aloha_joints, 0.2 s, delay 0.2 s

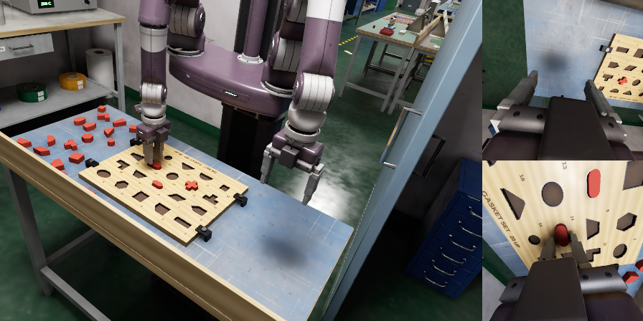R joints -23 27 59 95 -12 0 -55, 303 -86 54, -1 0 -100, 100 -2 -1, 32. L joints 32 28 9 113 0 30 -32, 372 382 235, 1 0 -100, 0 -100 0, 94. Torso joints 796. Base. Camera 953 564 682, -74 -39 -55, -54 83 15
[0.555, 0.483, 0.161, 1.971, 0.006, 0.519, -0.560, 1.00, -0.395, 0.463, 1.032, 1.658, -0.202, -0.007, -0.955, 0.34, 0.796, 0.000, 0.000, 0.000]

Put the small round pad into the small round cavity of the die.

[0.554, 0.483, 0.161, 1.971, 0.006, 0.519, -0.558, 1.00, -0.101, 0.357, 1.131, 1.681, -0.176, -0.020, -0.984, 0.37, 0.796, 0.000, 0.000, 0.000]
